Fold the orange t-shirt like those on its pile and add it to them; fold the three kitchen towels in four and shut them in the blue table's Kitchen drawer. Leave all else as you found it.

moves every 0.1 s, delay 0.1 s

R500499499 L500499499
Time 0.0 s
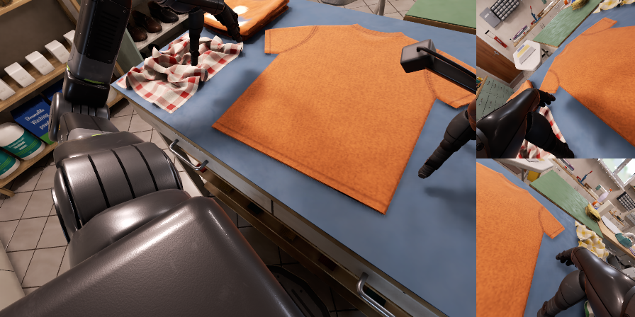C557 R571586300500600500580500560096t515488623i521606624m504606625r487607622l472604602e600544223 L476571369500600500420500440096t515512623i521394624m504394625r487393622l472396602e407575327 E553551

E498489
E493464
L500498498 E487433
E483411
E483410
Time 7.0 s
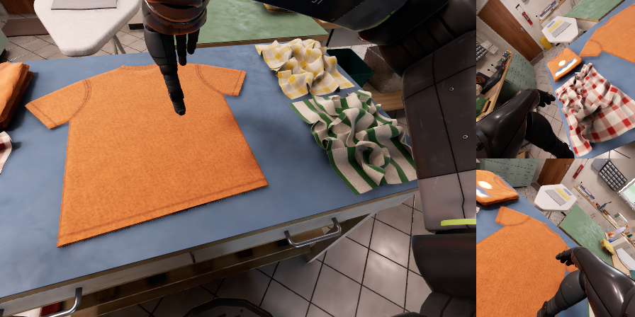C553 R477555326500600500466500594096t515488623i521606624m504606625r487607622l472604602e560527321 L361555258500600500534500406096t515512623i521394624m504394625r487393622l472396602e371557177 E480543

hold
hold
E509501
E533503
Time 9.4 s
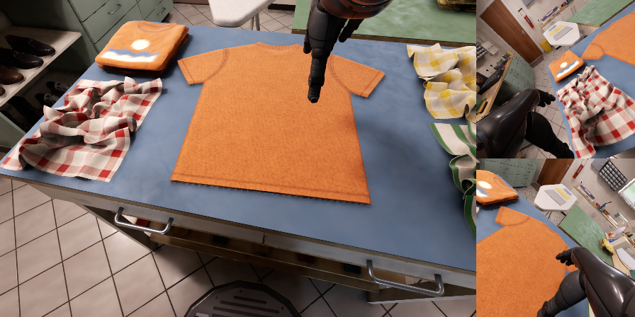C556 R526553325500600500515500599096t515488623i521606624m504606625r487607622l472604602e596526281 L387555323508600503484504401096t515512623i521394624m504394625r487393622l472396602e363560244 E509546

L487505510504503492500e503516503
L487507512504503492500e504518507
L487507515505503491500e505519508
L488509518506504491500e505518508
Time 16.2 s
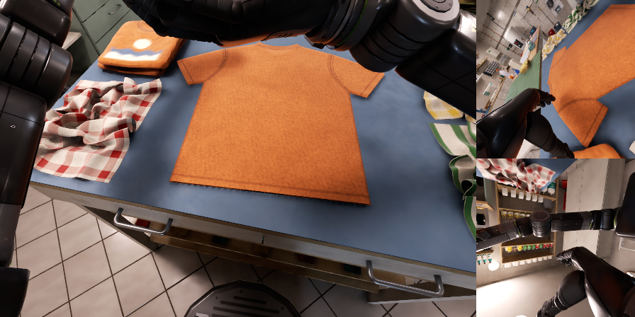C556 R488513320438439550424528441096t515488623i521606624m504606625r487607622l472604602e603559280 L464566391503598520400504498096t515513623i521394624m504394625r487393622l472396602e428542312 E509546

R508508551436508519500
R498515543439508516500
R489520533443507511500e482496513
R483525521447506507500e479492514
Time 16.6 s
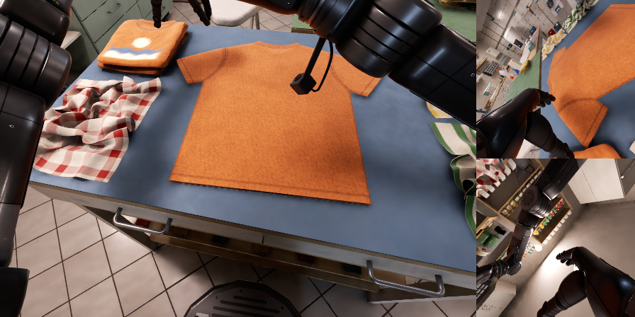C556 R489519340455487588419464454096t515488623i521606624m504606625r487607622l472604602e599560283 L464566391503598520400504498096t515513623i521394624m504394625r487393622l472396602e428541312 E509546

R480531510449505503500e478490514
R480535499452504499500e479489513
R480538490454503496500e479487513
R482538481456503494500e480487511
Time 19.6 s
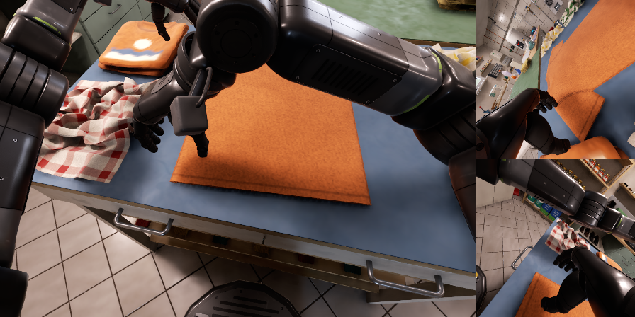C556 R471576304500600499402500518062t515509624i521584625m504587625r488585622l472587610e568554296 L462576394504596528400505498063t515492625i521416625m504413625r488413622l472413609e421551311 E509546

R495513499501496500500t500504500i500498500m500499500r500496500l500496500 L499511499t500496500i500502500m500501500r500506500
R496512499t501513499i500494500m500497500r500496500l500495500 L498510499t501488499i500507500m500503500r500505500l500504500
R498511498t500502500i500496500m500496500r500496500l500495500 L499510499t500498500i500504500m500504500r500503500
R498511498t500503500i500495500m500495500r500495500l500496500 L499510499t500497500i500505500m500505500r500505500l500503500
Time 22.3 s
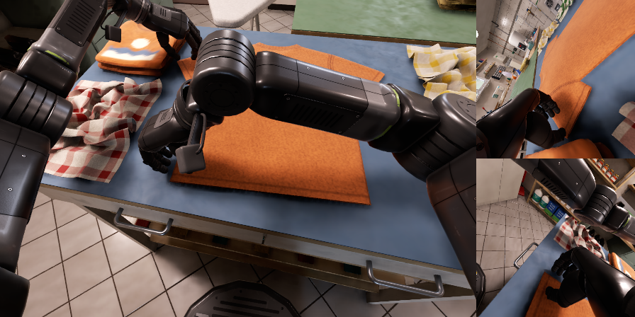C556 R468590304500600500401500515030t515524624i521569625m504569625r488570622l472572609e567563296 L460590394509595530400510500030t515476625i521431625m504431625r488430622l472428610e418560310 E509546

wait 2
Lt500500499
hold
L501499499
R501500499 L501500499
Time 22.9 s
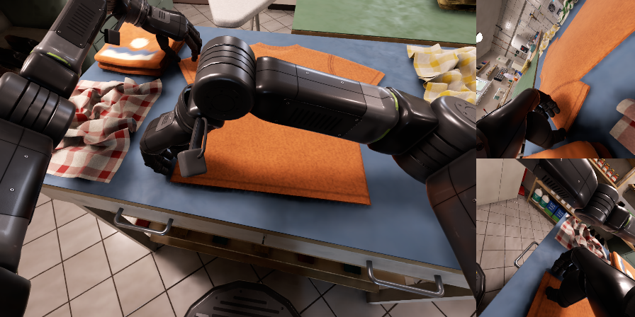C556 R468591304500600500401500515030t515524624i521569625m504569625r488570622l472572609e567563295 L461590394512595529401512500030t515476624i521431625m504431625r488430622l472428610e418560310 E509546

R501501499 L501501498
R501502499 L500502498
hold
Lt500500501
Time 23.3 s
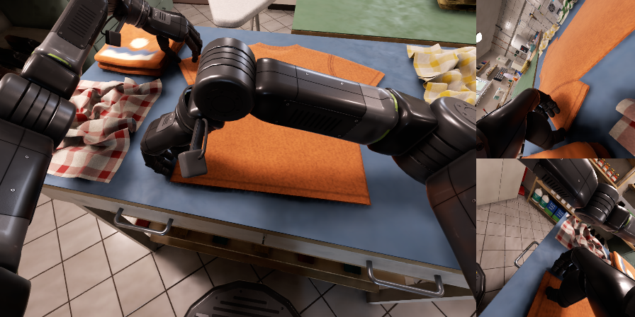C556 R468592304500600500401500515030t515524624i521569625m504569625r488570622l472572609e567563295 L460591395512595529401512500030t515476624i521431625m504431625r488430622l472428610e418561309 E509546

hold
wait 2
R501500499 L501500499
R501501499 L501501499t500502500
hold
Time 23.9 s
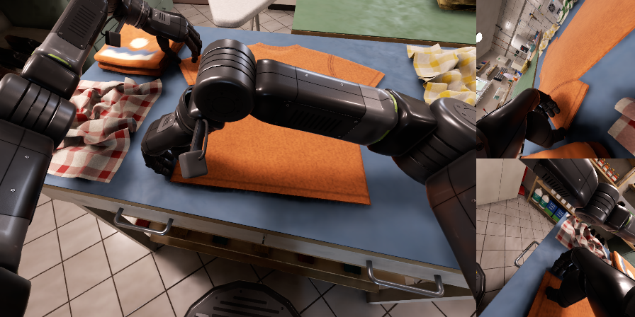C556 R468592305500600500401500515030t515524624i521569625m504569625r488570622l472572609e567564296 L460591395512595529401512500029t515475625i521431625m504431625r488430622l472428610e418561310 E509546

R501501499 L501502499
hold
Rt501500500
Lt500502500
hold
R500501499t501499500
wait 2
Lt500502501
R501501499
Rt501500501 L501501499500500501500
R501502499499500499500 L501502499501499503500e496499499
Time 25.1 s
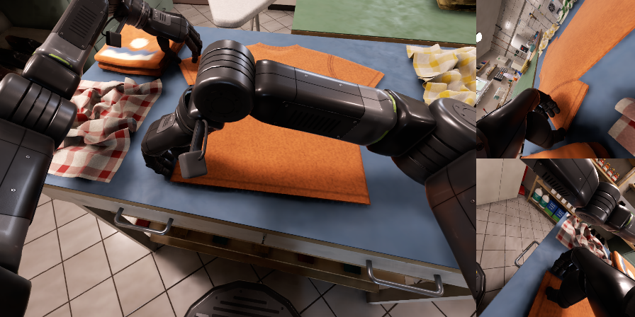C556 R468592305500600500401500515030t515524624i521569625m504569625r488570622l472572609e567564296 L460591395511595529401511500029t515475624i521431625m504431625r488430622l472428610e419561310 E509546

R500502499499500497500 L502502499501498504500t501503500
L501502498501498505500
R500502499500500497500t502499500 L501502499500499504500
R501502499 L500501499500499503500
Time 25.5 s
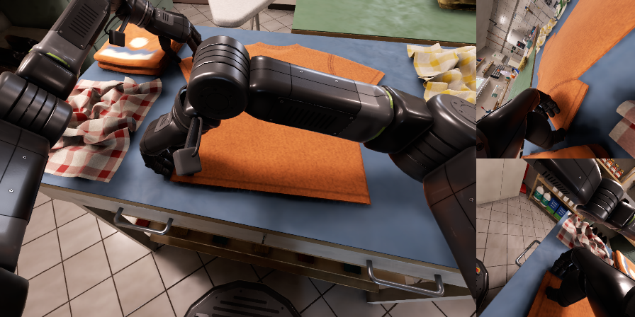C556 R468592304504600499401504515030t515525625i521569625m504569625r488570622l472572609e565562296 L461591395505595531400505498030t514476624i521431625m504431625r488430622l472428610e417560309 E509546

hold
Lt501502501
Rt500502500i500498501m500498501r500498500l500498500 Lt501501500r500503500l500503500
Rt500505499i500499500m500499500r500495500l500496500 Lt501493499i500503500m500502500r500506500l500506500
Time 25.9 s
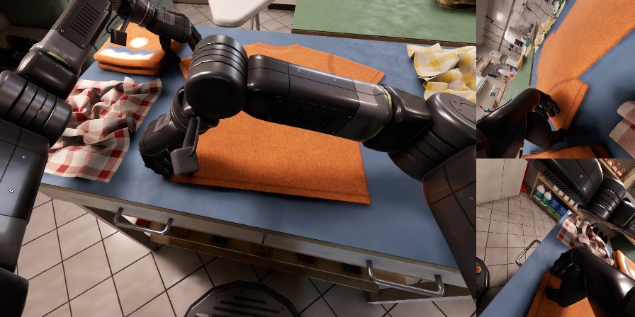C556 R468592304504600499401504515030t515524624i521569625m504569625r488570622l472571609e565562296 L461591395504595531400504498030t515476624i521431625m504431625r488431622l472428610e417560309 E509546

R502502499t500512497i500496499m500498499r500495500l500495500 L500501499t502485496i500508498m500504499
Rt501518495i500492498m500496498r500496500l500496500 Lt502479494i500511497m500505498
Rt501515496 L501501498t502479493i500513497m500507498r500503500l500503500
R503501499t502518493i500489497m500494498 L502500498t501487496i500508498
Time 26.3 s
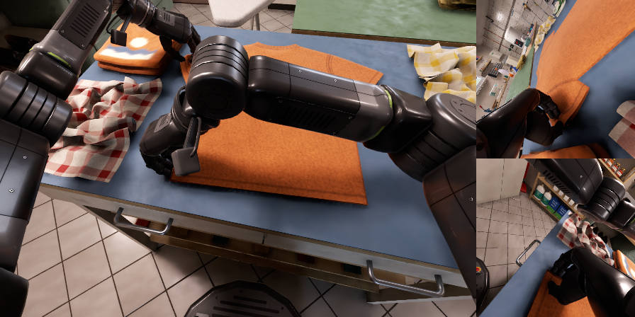C556 R468592304504600499401504515009t516540620i521563624m504565624r488564622l472566609e565562296 L461592394504595530400505498003t517457619i521441623m504436623r488436622l472434610e417560309 E509546

R503501499t502517493i500489497m500494499r500498500l500498500 L503499499t501490496i500508498m500505499r500503500l500503500
R504500498t501512495m500495499r500497500l500497500 L504499499t501492497m500504500r500504500l500504500
R504500498t502513494i499490497m500495499r500497500 L504500499t501490496i499509498m500504500
R505500498t502511495m500495499r500497500l500497500 L504500498r500503500l500503500
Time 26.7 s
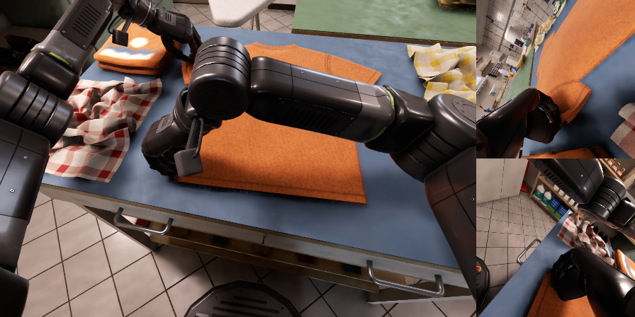C556 R469592304504600499401504515000t516548618i521560623m504561623r488562622l472564609e566562296 L462592394504595530400505498000t517455619i521441624m504442623r488441622l472438610e418560309 E509546

R505500499t502513494i499487496m500494499r500497500l500497500 L504500499t501486494i499512496m500504499r500503500l500503500
R505501499r500497500 L505500499t502486494r500503500l500503500
R504501499t503514493i500486495m500494498l500498500 L505500499t502483492i500515495m500504499r500503500l500503500
R504501499t503515493i500485495r500498500l500498500 L504500499t502483492m500504499
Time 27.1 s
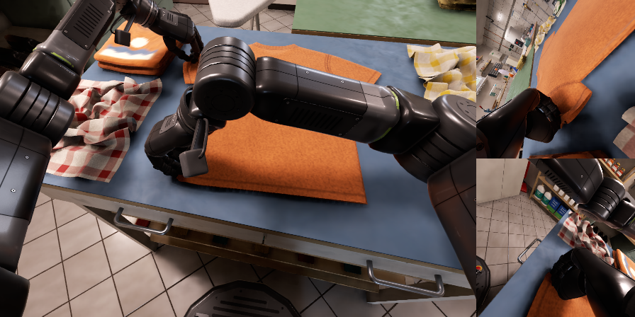C556 R470592304504600499401504515000t516550618i521560624m504558623r488558622l472560609e567562296 L463592395504595531400505498000t516454620i521441624m504445623r488444622l472442610e418560310 E509546

R504501499m501494498r500498500l500498500 L503500499r500502500l500502500
Rt502514493r500498500l501498500 Lt502484493r500502500
Rt502513494r500498500l501498500 Lt501486494i499514495l500502499
Rt502514493r500498500l500498500 L502501499t501485494
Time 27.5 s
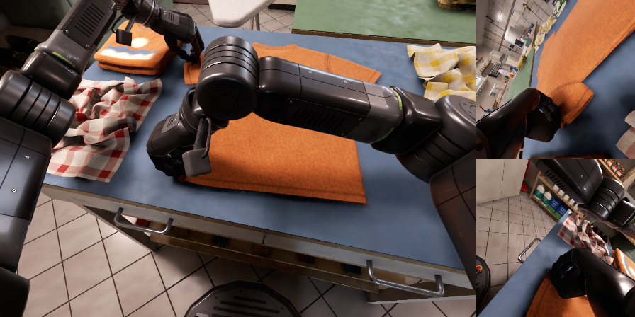C556 R471592304504600499401504515000t517550619i522560625m505556623r488555622l473557609e568563296 L463591395504595531400505498000t517454621i521441625m504446623r488446622l472445609e418560310 E509546

Rt502516491i498483494m500494498 Lt502480490i499518493m501504499r500501500
R502502498t502517491l500499500 Lm501505499r500501500l500501500
Rr500499500l500499500 L502501499t502479489i498519493
Ri498482493m500494497 Lt502479489m500505498r500501500
R502502499t503518490m500493497r500498500l500499500 Lt502478489r500502500l501501500
Rt503518490l500499500 Li499520492m500505498l501502500
hold
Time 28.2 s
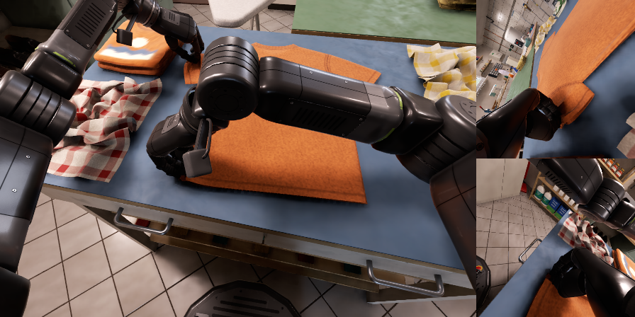C556 R471592304504600499401504514000t516551619i520559625m504555624r488553622l472556609e568563296 L464591395504595531400505498000t516454621i521442626m504448623r488448622l472446609e418560310 E509546

Ri500481492l500499500 Lt503477488r500501500
Lm500506498
Lr500501500
Rt503516491m501494498r500499500 Li496521491l500501500
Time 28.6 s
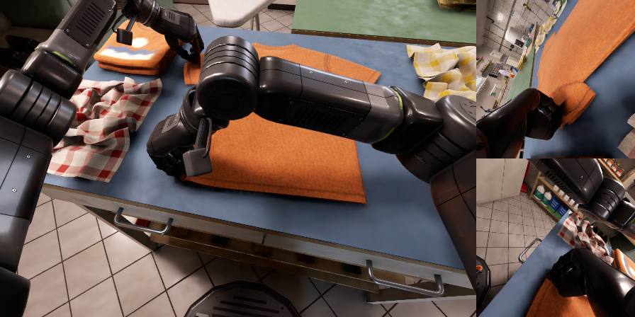C556 R471592304504600499401504515000t516552619i522559625m504554623r488553622l472555609e568563296 L464591395504595531400505498000t518454621i524442626m504449623r488450622l473448609e419560310 E509546

R502501498500500500500 L501501498t502476487r500501500
R502498498 L502496498501500501500
R502495499500500501500l500499500 L502490499
R502492499t502517491 L503485499502500501500m501505497
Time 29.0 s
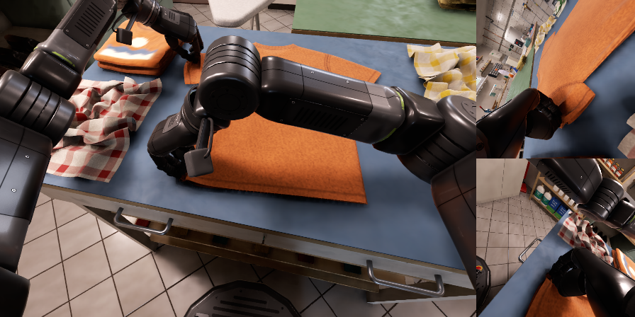C556 R471591304504600499401504515000t516553619i522558625m504553624r488552622l472554609e568562295 L464590394503595531400504498000t517453621i522441626m504450624r488451622l473449609e418559309 E509546

R502490498501500502500 L503483498i498522491
R502490498i498481492 L503484497502500501500
R502491498500500502500m500494497r500499500 L502485498
R502491499500500502500 L502485498502499501500
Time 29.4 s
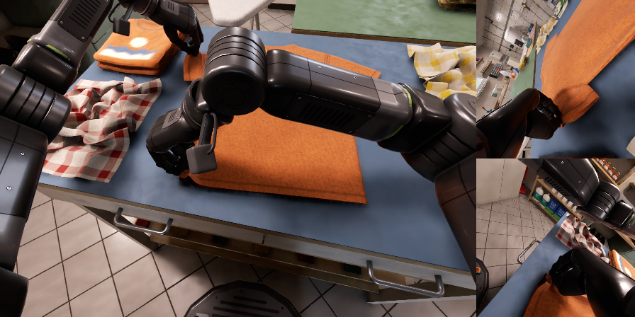C556 R472588304502600500401502515000t515555618i523556625m504552623r488552622l472554609e569561295 L465584394502594533400503498000t517453621i521441626m504449624r488451622l473449609e418557310 E509546

R502492499 L502487498
Ri496484493m501495498l501499500 L502491498
Rt500485506i497501501m500502502r500498500
Rt500489507i498497501m500498502r500496500l500495500
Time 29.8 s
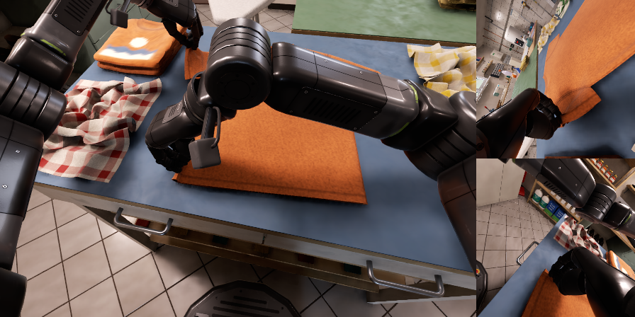C556 R472586304500600500401500515000t515554619i522557625m504552624r488551622l473553609e570561295 L465581394501594534400503497000t517453621i521441626m504449624r488451622l473449609e417556310 E509546

Rt500489506i499495500m500499502r500500499l500499500
Rt500492503i500493499m500501501r500501500l500501500
Rt501500500i499491497m501498499
Rt501496501i499493498m500499499r500501500
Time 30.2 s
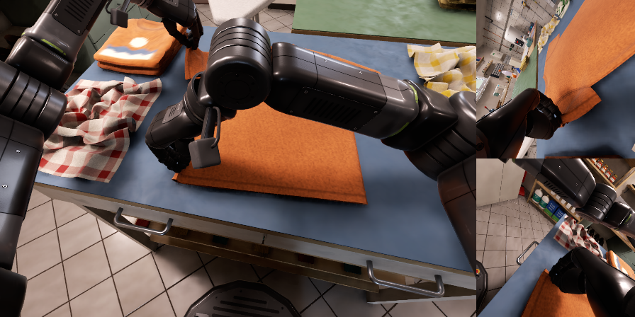C556 R472586304500600500401500515000t515551622i522556627m504550625r488550622l472553609e570561295 L465581394501594534400503497000t517453621i521441626m504449624r488451622l473449609e417556310 E509546

Rt500496501i499494498
hold
Ri500495498
hold
Rt500496501i500496499
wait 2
R499499499t499496501
R498499499500500499500t499494501i500498499m500502501r500501500l500501500
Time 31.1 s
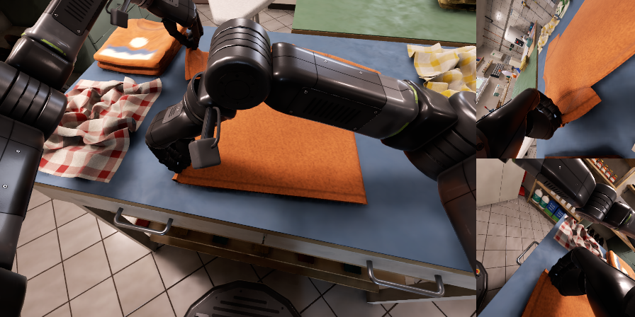C556 R472586304500600500401500515000t515549621i523556627m504549625r488551621l472553609e570561295 L465581394501594534400503497000t517453621i521441626m504449624r488451622l473449609e417556310 E509546

R497499499500500498500t499486502i500504500m499508501r500507500l500505500
R497499499500500498500t499487502i500502500m499507501r500505500
R496500498t499484502i501507500m500508500r500509500l499509500
R497501498500500499500t500494501i499503500m501504500r500504500l500505500
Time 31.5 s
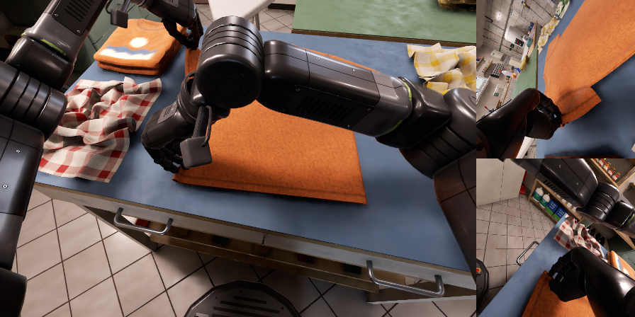C556 R470587304502600500401502515006t514536623i523559627m503556625r488557621l472559609e567560296 L465581394501594534400503497000t517453621i521441626m504449624r488451622l473449609e418556310 E509546

R498501499500500498500t500492501i499507500m501508500r500508500l500507500
R498500499500500498500t500497500i499503499m500505500r500503500l501503500
R498500499500500498500t500493500i499507499m500508500r500508500l500508500
R499501499t501498500i499502499m500502500r500502500l500503500
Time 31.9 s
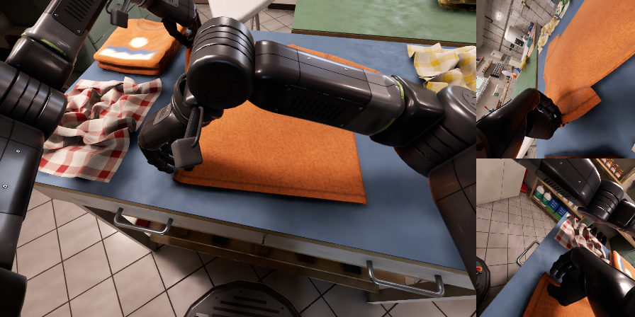C556 R469587303505600499401505515020t514529624i522565626m504564625r488564621l472566609e565559296 L465581394501594534400503497000t517453621i521441626m504449624r488451622l473449609e418556310 E509546

R499501499500500498500t501494500i500506500m500507500r500507500l500507500
R500502499t501493500i500507500m500508500r500508500l500508500
R500502499t500494501i500506500
R500503499
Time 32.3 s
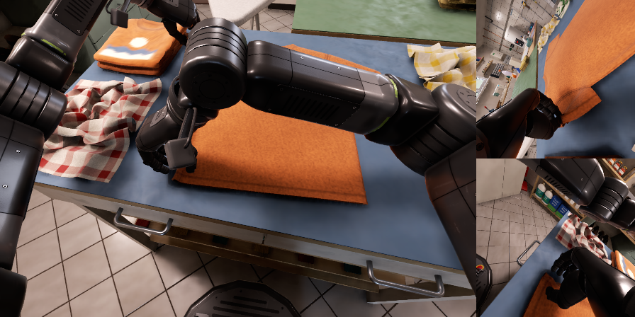C556 R469588304507600499401507515036t515522624i521572625m504572625r488573621l472575610e564559296 L465581394501594534400503497000t517453621i521441626m504449624r488451622l473449609e418556310 E509546

R500503499
R500504499
R501505499
R501506499e501501500
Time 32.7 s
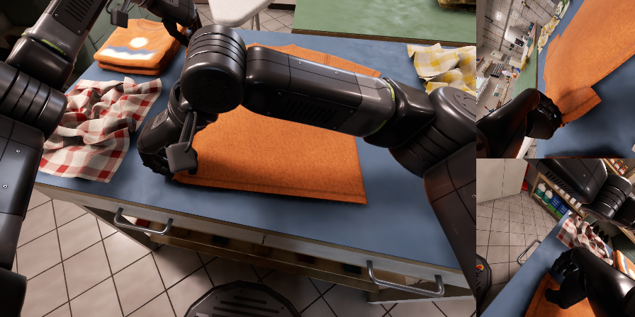C556 R468590304507600499401507515038t515521625i521573625m504574625r488574621l472576609e564560296 L465581394501594534400503497000t517453621i521441626m504449624r488451622l473449609e418556310 E509546

R501507499
R500506499
R501504499
R501504499
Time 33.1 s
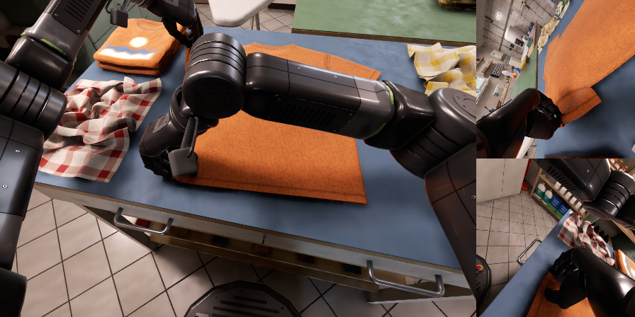C556 R468592304506600499401506515037t515521625i521572625m504573625r488574621l472576609e565560296 L465581394501594534400503497000t517453621i521441626m504449624r488451622l473449609e417556310 E509546

Ri500502501
hold
Ri500503501
hold
R502504498t501504499i499500500m501500500r500495500l500495500
R503504498t501508499i500497500m500499500r500493500l500493500
R505504498t501511498i500495499m500498499
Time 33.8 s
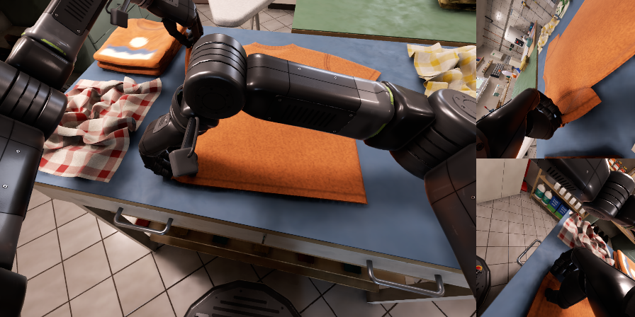C556 R468592304505600499401505515033t515524624i521571625m504573625r488570621l472572609e565561296 L465581394501594534400503497000t517453621i521441626m504449624r488451622l473449609e418556310 E509546

Rt501510498m500497499
R506504498t500506499i500494499r500498500l500498500
R506503498t500504499i500495499m500498500
R506503498t500501500i500496500r500498500
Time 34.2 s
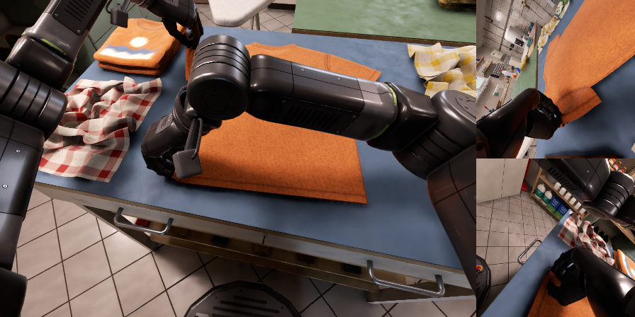C556 R469592303506600499401506515021t516533622i521568624m504570624r488566621l472568609e566561296 L465581394501594534400503497000t517453621i521441626m504449624r488451622l473449609e418556310 E509546

R505503498t500502499i500496500m500498500l501499500
Rt500503499i500497500m500498500r500498500l501498500
R504503499i500496500m500498500
Rt500502500m500498500
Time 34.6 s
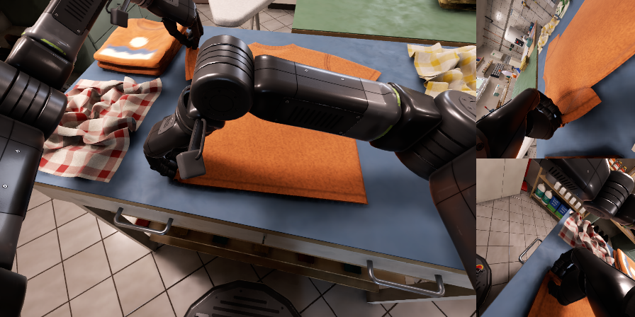C556 R470592303506600499401506515016t516536621i521566624m504568624r488564621l473566609e567561296 L465581394501594534400503497000t517453621i521441626m504449624r488451622l473449609e418556310 E509546

Ri500496499r500499500l500499500
Rt500502500m500498500r500498500l500498500
Ri500496499
R503502498500500501500i500498500
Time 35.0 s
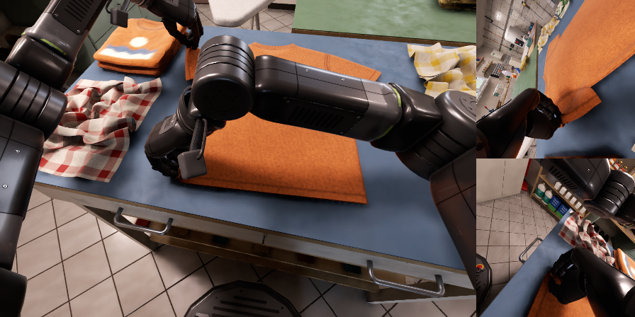C556 R470592303506600499401506515011t516538622i521562623m504566624r488563621l473564609e567561296 L465581394501594534400503497000t517453621i521441626m504449624r488451622l473449609e418556310 E509546

R504502498500500503500t500501500m500499500r500499500l500499500
R504502498500500503500t500502500i500499500
R504501499i500498500m500499500r500499500l500499500
R504501499
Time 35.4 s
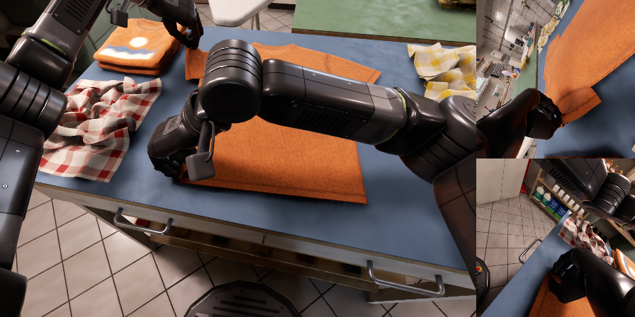C556 R471592303502600499401502515008t516540621i521561624m504565624r488562621l473563609e569563295 L465581394501594534400503497000t517453621i521441626m504449624r488451622l473449609e417556310 E509546

R504501498m500498500r500498500l500499500
R505501498t500501500i500498500l500499500
R505501498l500499500
R505501499i500498500m500499500r500499500l500499500
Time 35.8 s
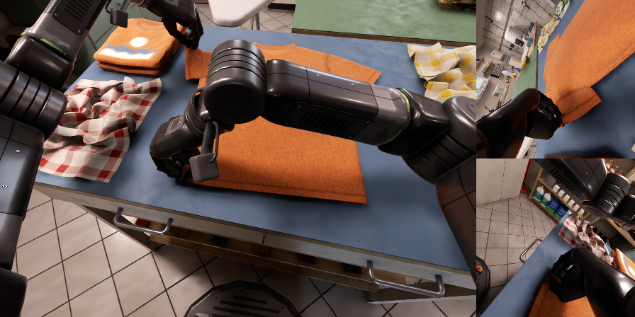C556 R472592303502600499401503515005t516541621i521560624m504563624r488560621l473562609e570563295 L465581394501594534400503497000t517453621i521441626m504449624r488451622l473449609e418556310 E509546

R505501499t500501500m500498500r500499500l500498500
R505501499i500498500
R504501498i500498500r500499500
Rt500501500i500497500r500499500l500499500
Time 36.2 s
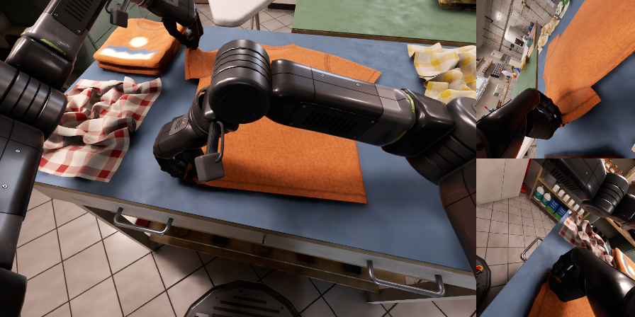C556 R473592303502600499401503515004t516542621i521559624m504562624r488559621l473560609e571563295 L465581394501594534400503497000t517453621i521441626m504449624r488451622l473449609e418556310 E509546

Rm500499500r500498500
Rt500502500l500499500
Ri500497499m500498500l500499500
R502502499r500499500l500499500
Rt500502499r500499500l500499500
Rt500503499i500497499m500499500l500499500
R502501499r500499500
hold
Rm500499500
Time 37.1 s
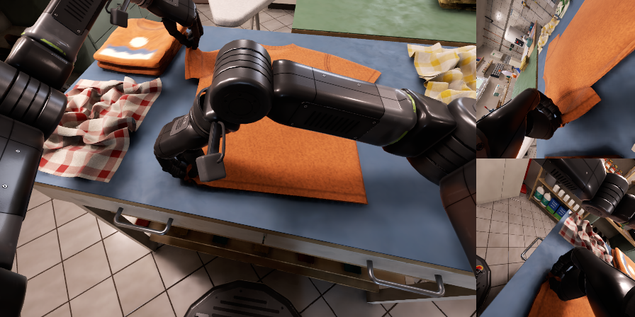C556 R474592303503600499401503515001t516543622i521558624m504560624r488556621l472558609e572563294 L465581394501594534400503497000t517453621i521441626m504449624r488451622l473449609e418556310 E509546

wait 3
R502499499500500500500
R502496498500500501500
R502493498l500499500
R502491498
R502491499501500501500m500499500
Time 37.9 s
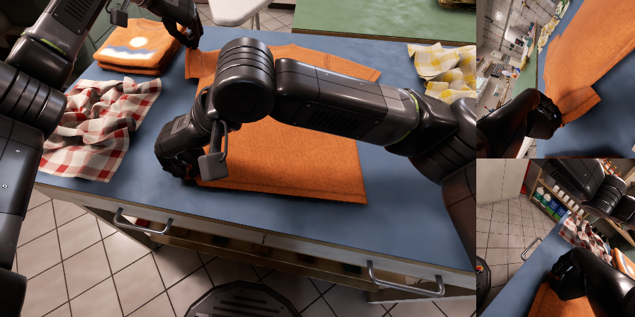C556 R474591302502600499401502515001t516542622i521558624m504559624r488556621l472558609e572562294 L465581394501594534400503497000t517453621i521441626m504449624r488451622l473449609e417556310 E509546

R502491499
R501491499r500499500
R501492499500500501500i499496499
R501495499
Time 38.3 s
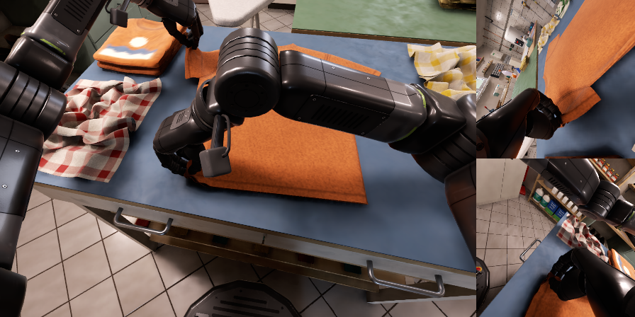C556 R474588302501600500401501515001t516542622i521557624m504559624r488556621l472557609e572561294 L465581394501594534400503497000t517453621i521441626m504449624r488451622l473449609e417556310 E509546

hold
hold
hold
R502497499500500501500m500499500 L504492498501500500500
R503495498500500502500 L508485498502500501500
